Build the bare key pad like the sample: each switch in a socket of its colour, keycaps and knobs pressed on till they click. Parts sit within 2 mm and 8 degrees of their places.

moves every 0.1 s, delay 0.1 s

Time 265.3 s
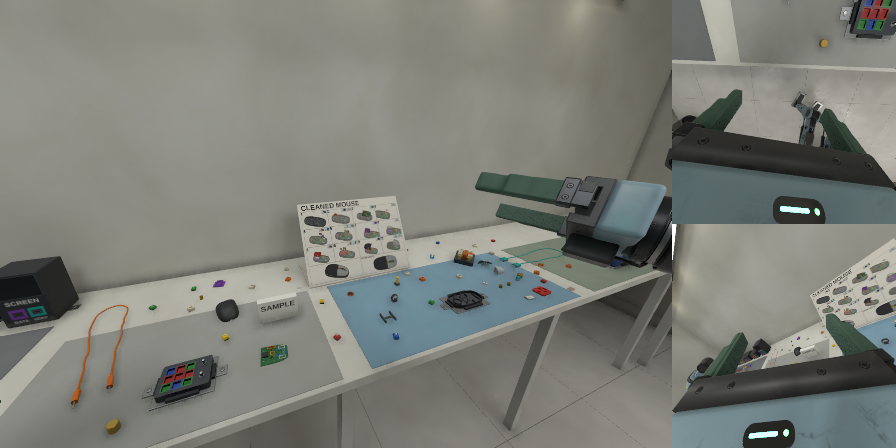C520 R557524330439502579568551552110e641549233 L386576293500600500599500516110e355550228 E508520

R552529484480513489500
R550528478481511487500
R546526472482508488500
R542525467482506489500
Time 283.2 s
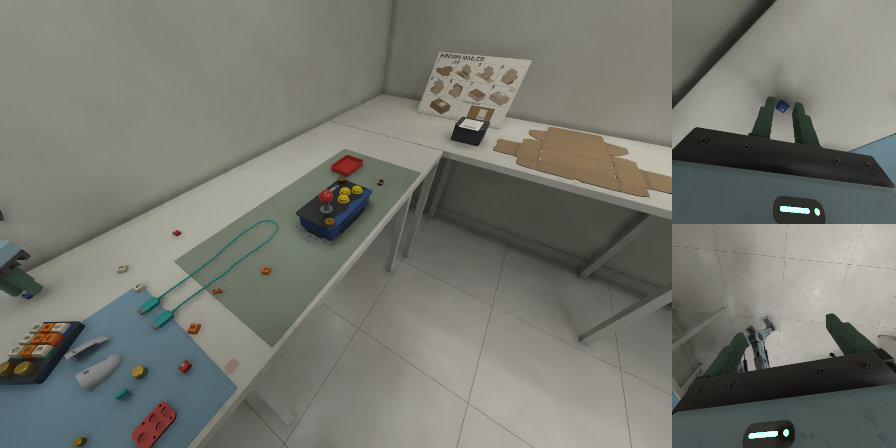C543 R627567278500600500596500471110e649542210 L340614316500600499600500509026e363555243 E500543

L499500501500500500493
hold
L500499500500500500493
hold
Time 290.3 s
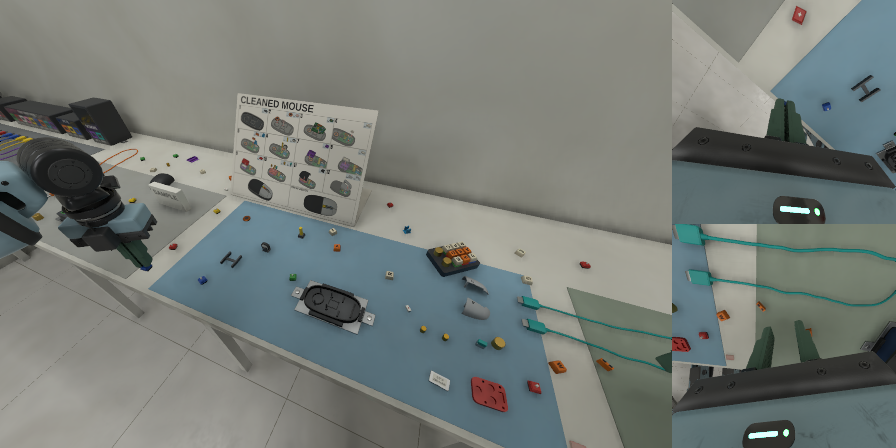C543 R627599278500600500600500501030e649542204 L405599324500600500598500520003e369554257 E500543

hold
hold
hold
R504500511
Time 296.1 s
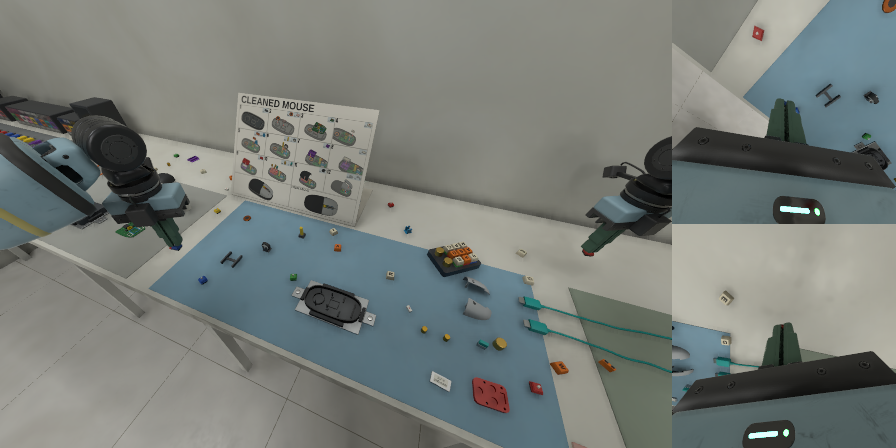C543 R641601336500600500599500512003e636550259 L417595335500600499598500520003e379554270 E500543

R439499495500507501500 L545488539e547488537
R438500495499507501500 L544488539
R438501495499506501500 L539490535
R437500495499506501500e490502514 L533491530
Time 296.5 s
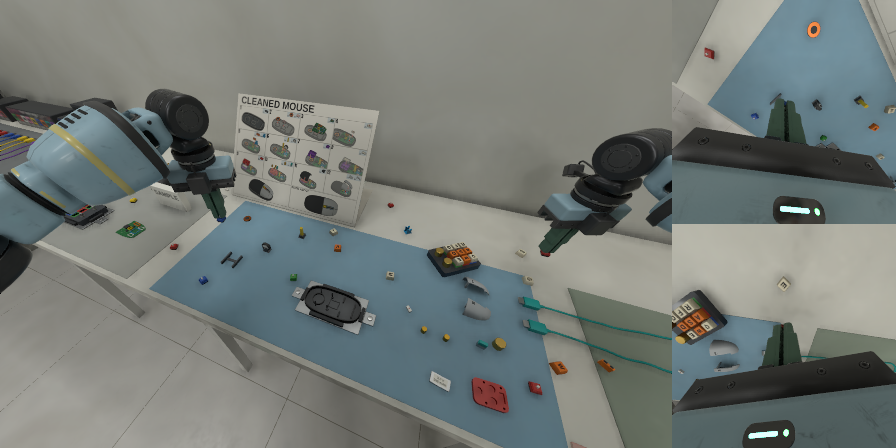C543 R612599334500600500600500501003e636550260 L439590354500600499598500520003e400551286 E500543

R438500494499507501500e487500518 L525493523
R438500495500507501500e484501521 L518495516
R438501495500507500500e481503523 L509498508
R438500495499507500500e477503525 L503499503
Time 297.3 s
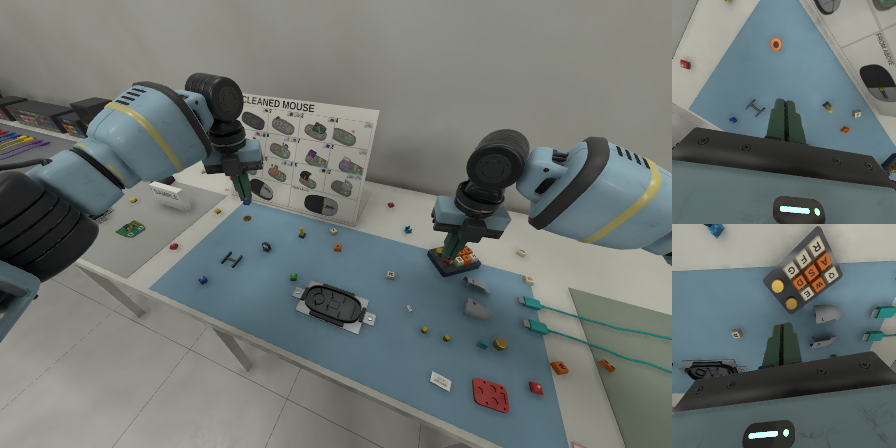C543 R557599329500600500598500481003e619552279 L449587363500600500598500520003e418546294 E500543

R439500495500506501500
R441500496500506501500e459500522
R447500496500507500500e460498519
R454500496500507500500e463499515
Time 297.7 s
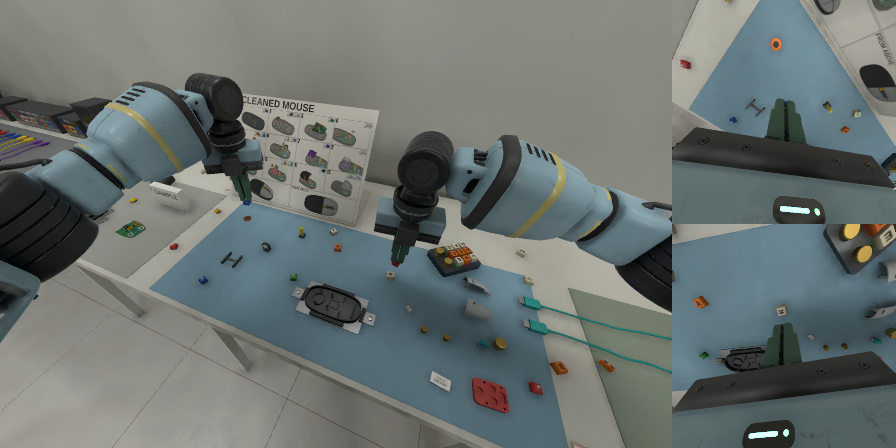C543 R531599327500600500596500471003e601553289 L449587363500600500598500520003e418546294 E500543

R465500497500505500500e472500510
R474499498500504501500
R487500499 L500500500
R496500500
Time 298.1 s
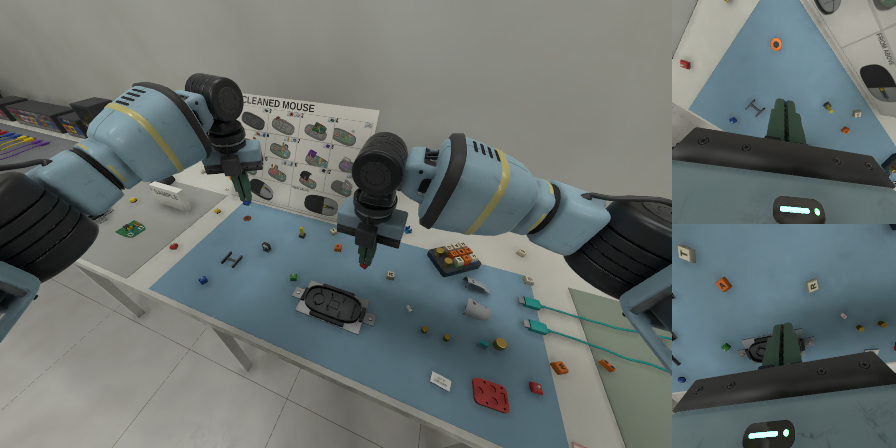C543 R518599326500600500593500465003e588553294 L449587363500600500598500520003e418546294 E500543

hold
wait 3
B502502501
B503505502
B505509503
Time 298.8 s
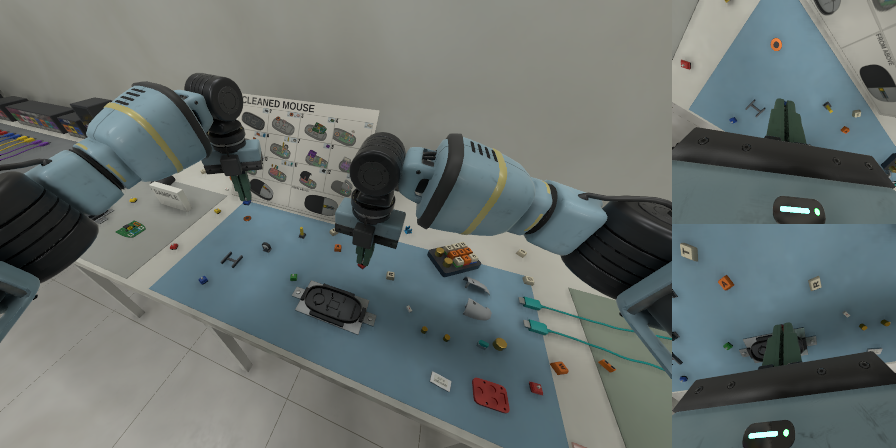C543 R517599326499600500593501464003e587553295 L449587363500600500598500520003e417546294 E500543

B507511505
B509513506
B510516507
B511519508
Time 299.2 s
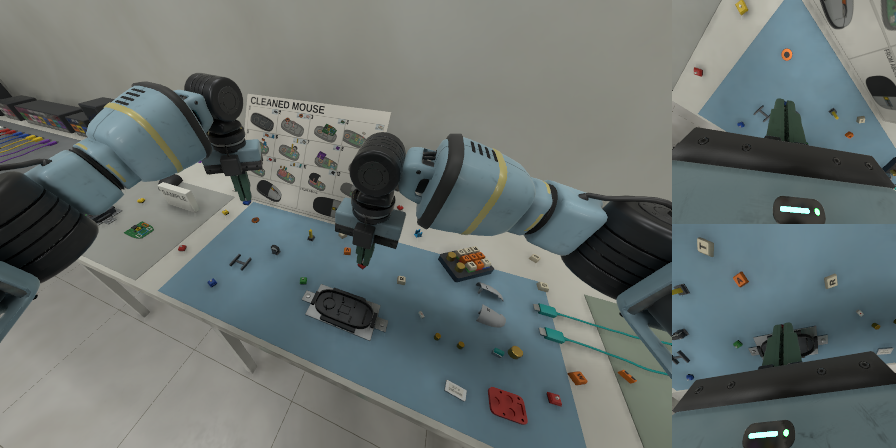C543 R517599326500600500593501464003e587553295 L449587363500600500598500520003e417546294 E500543

B513521509
B514523510
B515525511
B517527512
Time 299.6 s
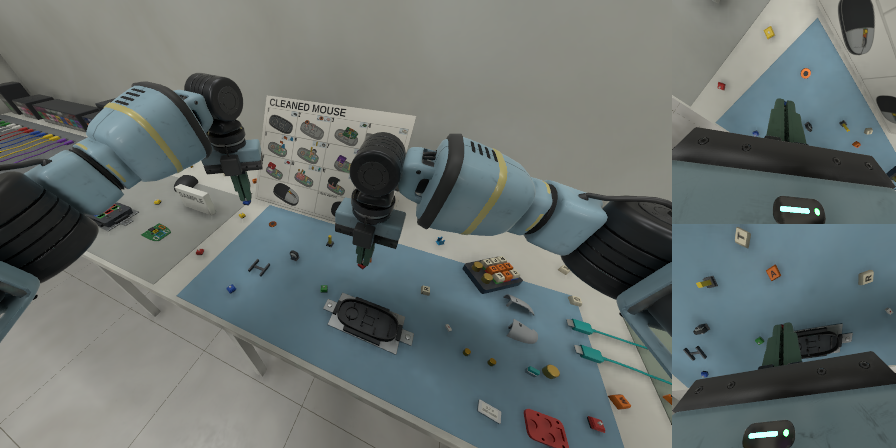C543 R517599326500600500593501464003e587553295 L449587363500600500598500520003e417546294 E500543

B518529513
B519531513
B520533514
B522535515
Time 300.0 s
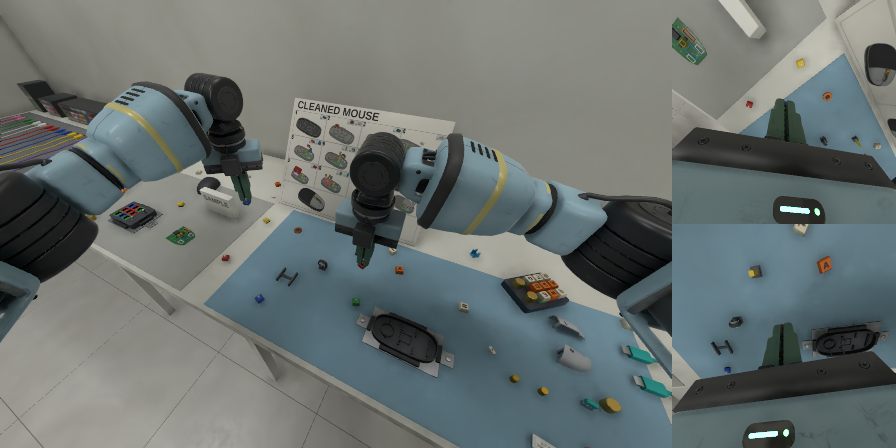C543 R517599326500600500593500464003e587553295 L449587363500600500598500520003e417546294 E500543

B522535515
B522536516
B523538516
B524539516
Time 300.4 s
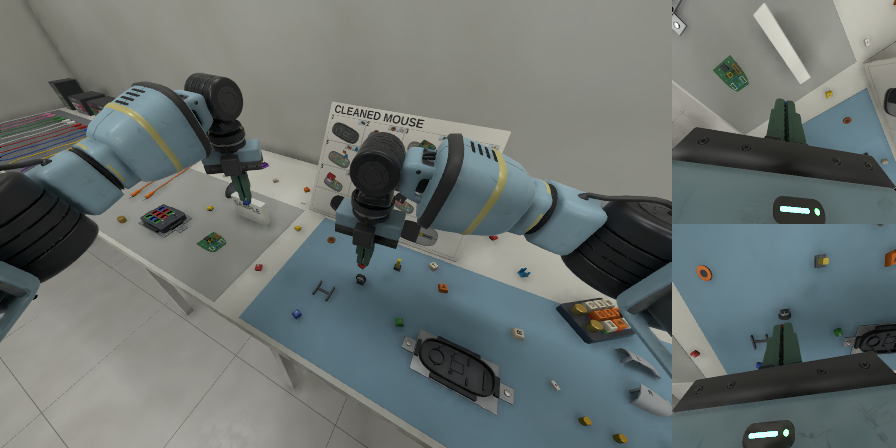C543 R517599326500600500593500464003e587553294 L449587363500600500598500520003e417546294 E500543

B524539517
B524539517
B524539517
B524540517
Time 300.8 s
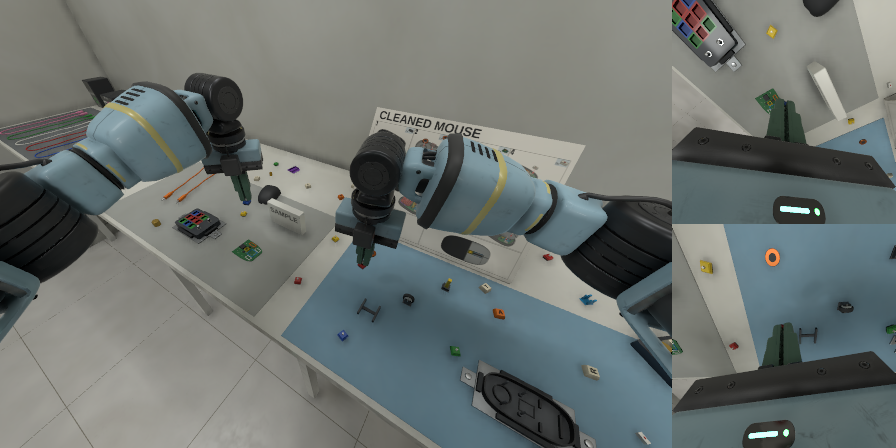C543 R517599326500600500593500464003e585553296 L449587363500600500598500520003e415546294 E500543

B524540518
B524540517
B524539517
B524538516
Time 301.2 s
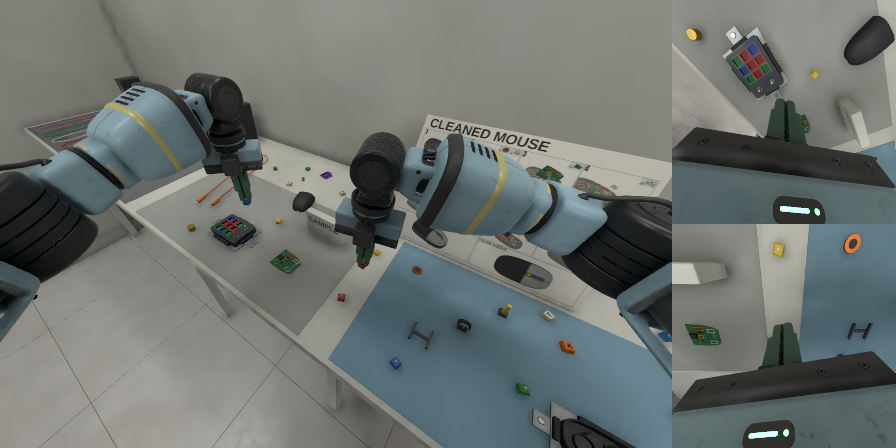C543 R517599326500600500593500464003e587553294 L449587363500600500598500520003e418546294 E500543

B523537516
B522536516
B521535515
B520533514
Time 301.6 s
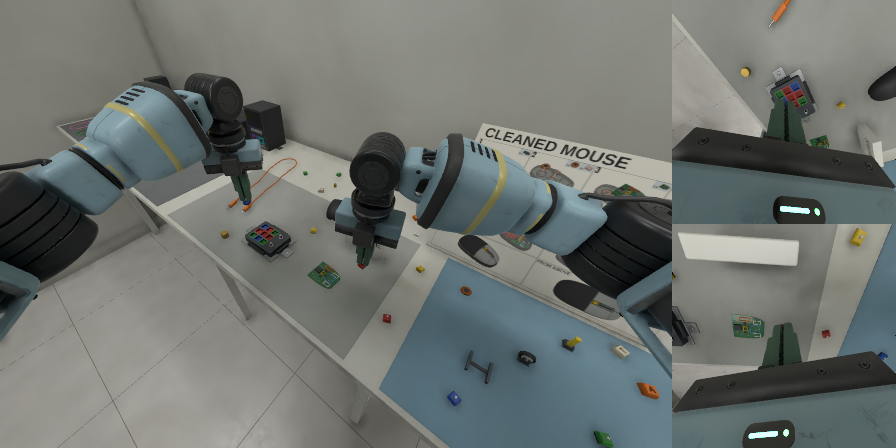C543 R517599326500600500593500464003e587553294 L449587363500600500598500520003e418546294 E500543

B519531513
B519530513
B518528512
B516526512
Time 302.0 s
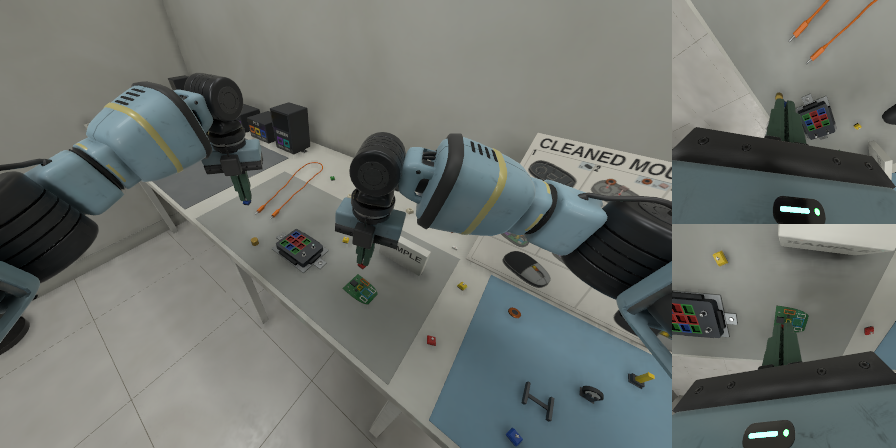C543 R517599326500600500593500464003e587553295 L449587363500600500598500520003e417546294 E500543

B515524511
B513522509
B512519508
B510516507
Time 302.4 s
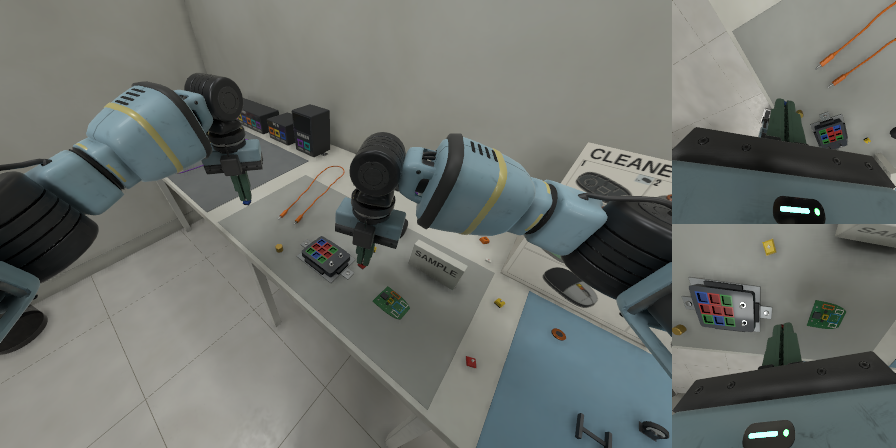C543 R517599326500600500593500464003e587553294 L449587363500600500598500520003e418546294 E500543

B509514506
B507512505
B506509504
B504506503
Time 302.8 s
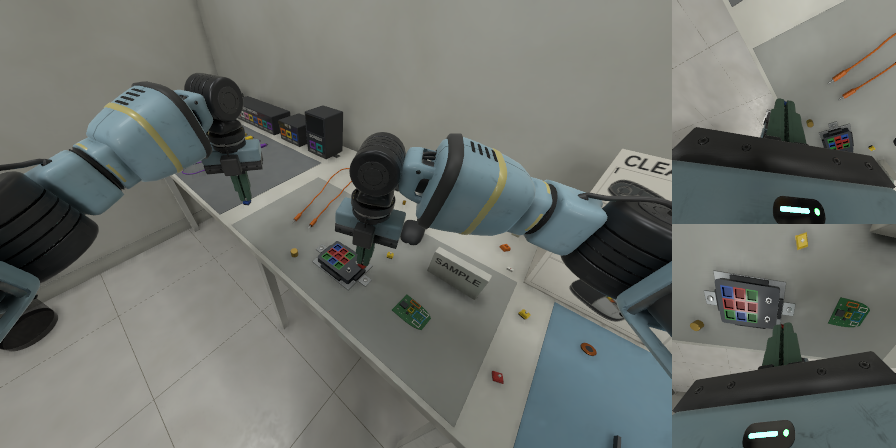C543 R517599326500600500593500464003e587553294 L449587363500600500598500520003e418546294 E500543

B502503502
hold
hold
hold
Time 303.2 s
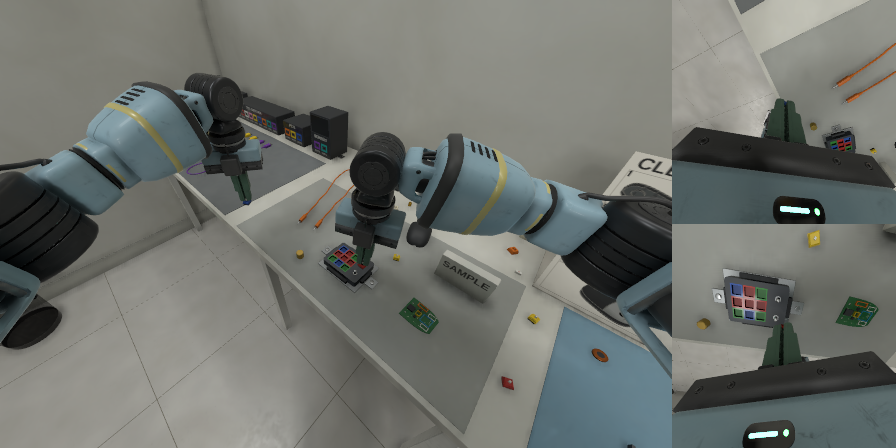C543 R517599326500600500593500464003e587553294 L449587363500600500598500520003e418546294 E500543

hold
R492500509
R485500517
R484500519
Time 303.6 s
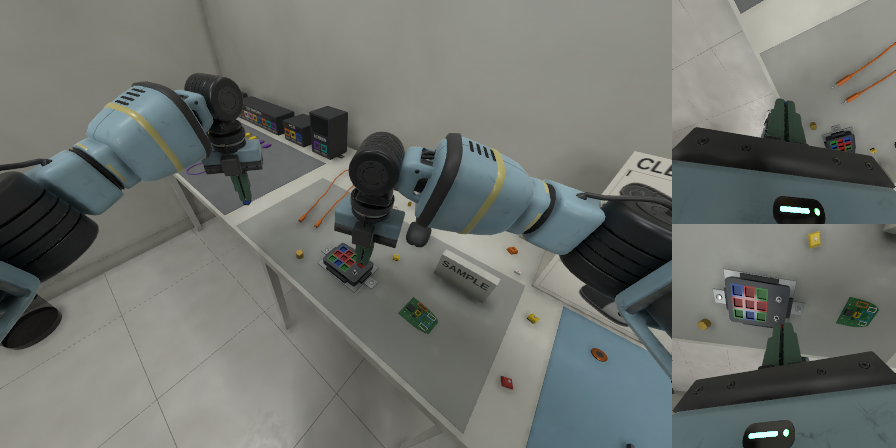C543 R516599326500600500593500464003e586553295 L449587363500600500598500520003e418546294 E500543

R487500516
R492500509
R497500503501499500500
hold
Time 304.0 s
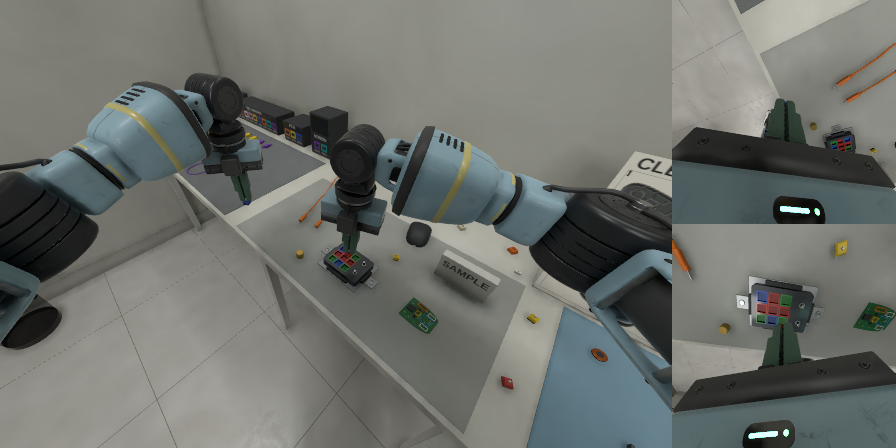C543 R510599333500600500593500464003e578552297 L449587363500600500598500520003e418546294 E500543

R501500500
hold
hold
hold
R503513504
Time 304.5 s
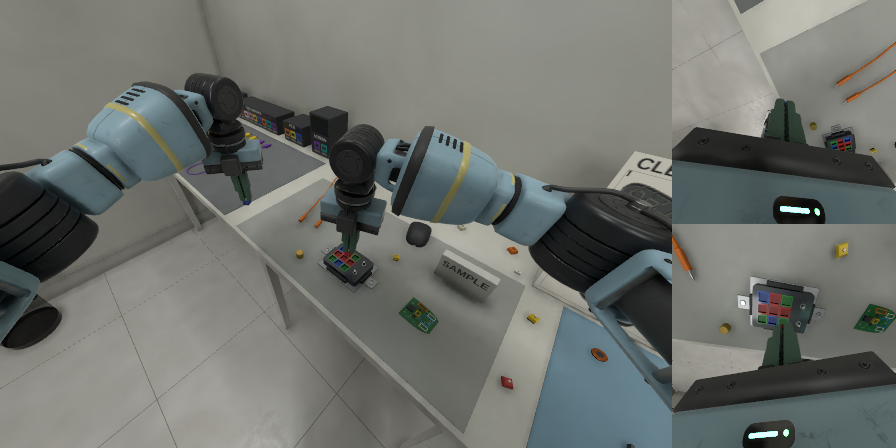C543 R510599334500600501594500465003e578552297 L449587363500600500598500520003e418546294 E500543

R506525507
R504523505
R501514502
R500506500
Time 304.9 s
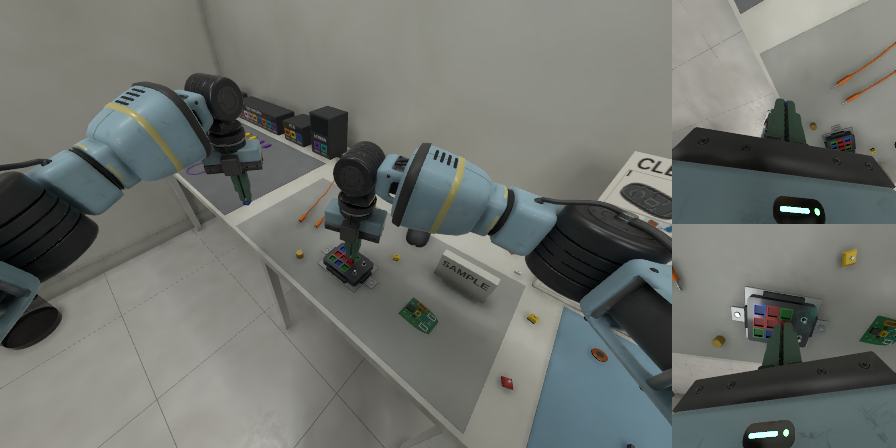C543 R511607336500600500594500465003e578556296 L449587363500600500598500520003e417546294 E500543

hold
hold
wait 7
R499500500500499501500
hold
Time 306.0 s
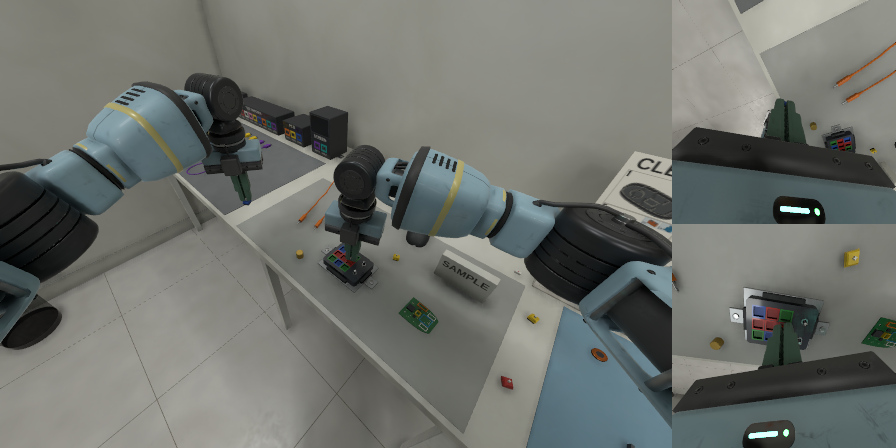C543 R512608336500600500594500465003e578557296 L449587363500600500598500520003e418546294 E500543

R500502500
R500504500
hold
R500501500
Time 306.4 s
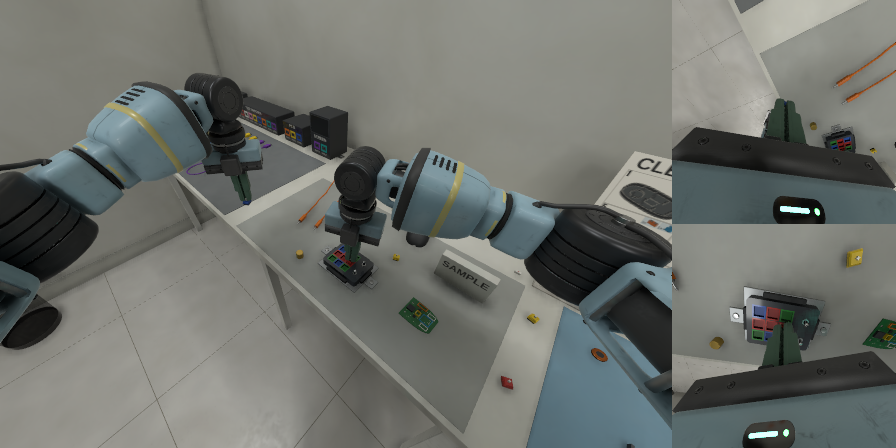C543 R511609336499600500594501466003e578558296 L449587363500600500598500520003e418546294 E500543

hold
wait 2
R500502500
R500503500
R500503500
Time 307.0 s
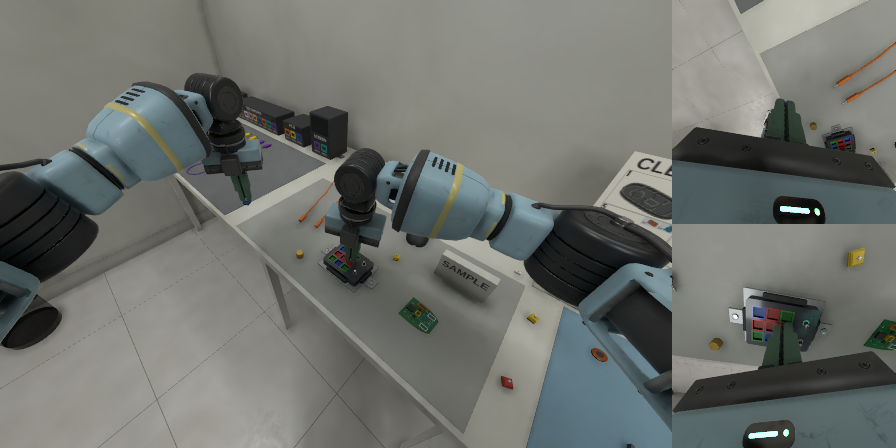C543 R511609336499600500594501466003e578558296 L449587363500600500598500520003e418546294 E500543

hold
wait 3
R500501500500501500510
R500501500500501500506
hold
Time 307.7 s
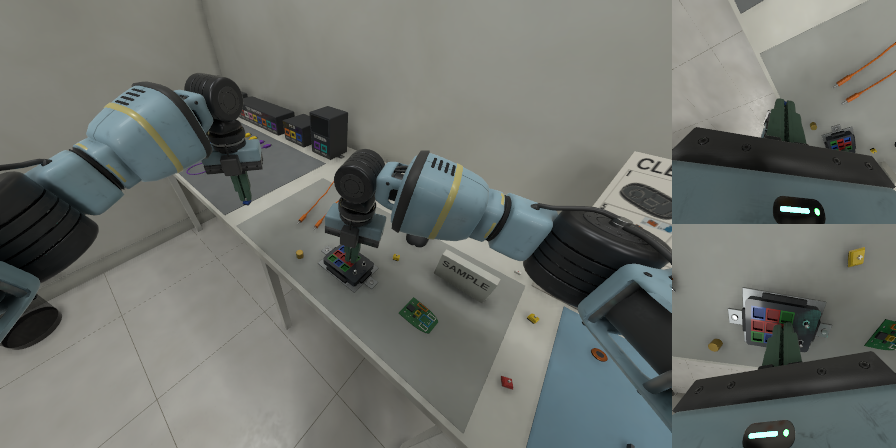C543 R511610336499600500594501465009e578558296 L449587363500600500598500520003e418546294 E500543

R500501500
R502494499
R505481498e506488501
R514473492500498500500e517484499
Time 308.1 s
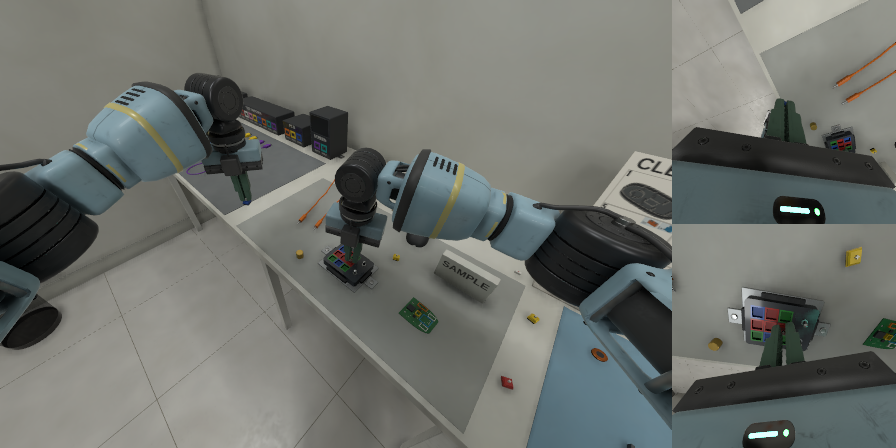C543 R512609335499600500594501465007e579558296 L449587363500600500598500520003e418546294 E500543

R530476483500496500500e535489493
R543484476500494500500e547496487
R552493471500494500500e555500480
R555499469499494500500e557502474
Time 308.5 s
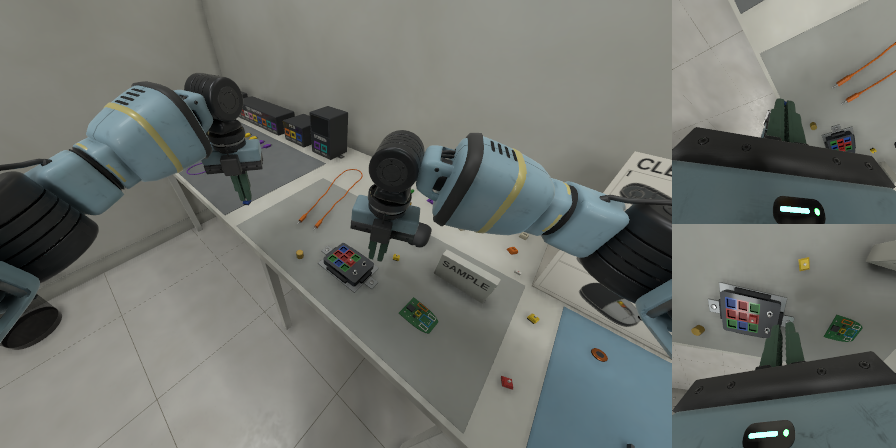C543 R526599328499600501596501471007e592553293 L449587363500600500598500520003e417546294 E500543

R556501468499493500500e556501469
R556501468500493499500e554499464
R556501468500494499500e550498460
R556501468499494500500e547497455
